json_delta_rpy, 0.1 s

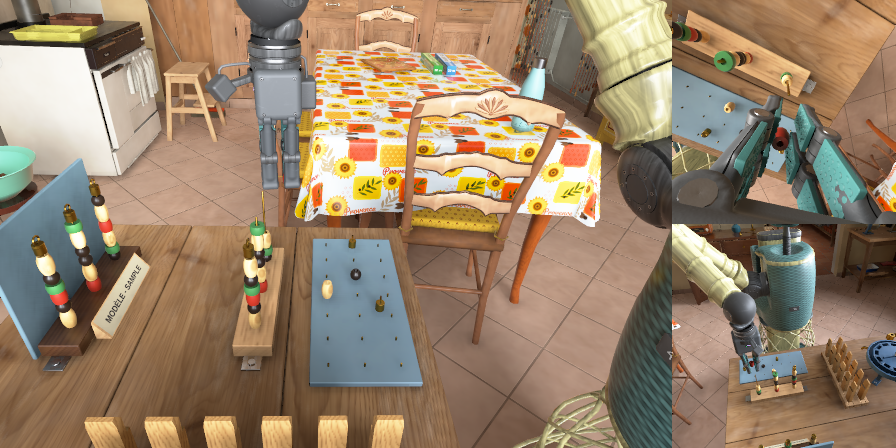R 632 -281 163, 0 -1 -100, 9 -100 0, 16. Camera 613 266 427, -10 -84 -54, -100 9 4

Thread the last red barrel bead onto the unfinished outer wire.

{"arm": {"position": {"x": 10.7, "y": 1.0, "z": 3.5}, "rotation": {"roll": 0.0, "pitch": 0.0, "yaw": -2.7}, "grip": 0.09}}
